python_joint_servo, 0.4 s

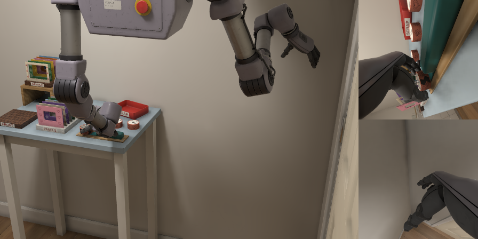R joints 13 19 106 -10 -91 91, 535 -443 341, 46 15 -87, 13 -99 -10, 96, tips 15 -12 123, 26 105 124, 5 106 125, -16 106 122, -40 102 103. L joints -18 -1 66 -93 -45 55, 307 369 31, -7 82 -57, -100 -8 0, 56, tips 15 -11 124, 24 -82 125, 5 -82 125, -11 -40 66, -27 -38 59. Torso joints 781. Base. Camera -1211 -495 816, 88 27 -40, 29 -96 1
right.servo_j([0.235, 0.328, 1.855, -0.177, -1.592, 1.589])
right.gripper.move(0.096)
right.move_thumb(0.015, -0.012, 0.123)
right.move_index(0.026, 0.105, 0.124)
right.move_middle(0.005, 0.106, 0.125)
right.move_ring(-0.016, 0.106, 0.122)
right.move_little(-0.040, 0.102, 0.103)
left.servo_j([-0.312, -0.023, 1.155, -1.622, -0.787, 0.968])
left.gripper.move(0.056)
left.move_thumb(0.015, -0.011, 0.124)
left.move_index(0.024, -0.082, 0.125)
left.move_middle(0.005, -0.082, 0.125)
left.move_ring(-0.011, -0.040, 0.066)
left.move_little(-0.027, -0.038, 0.059)
torso.move(0.781)
base.move(0.000, 0.000, 0.000)

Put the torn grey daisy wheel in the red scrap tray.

left.servo_j([-0.309, -0.022, 1.147, -1.625, -0.785, 0.976])
left.gripper.move(0.034)
left.move_thumb(0.015, -0.013, 0.124)
left.move_index(0.023, -0.076, 0.125)
left.move_middle(0.005, -0.076, 0.125)
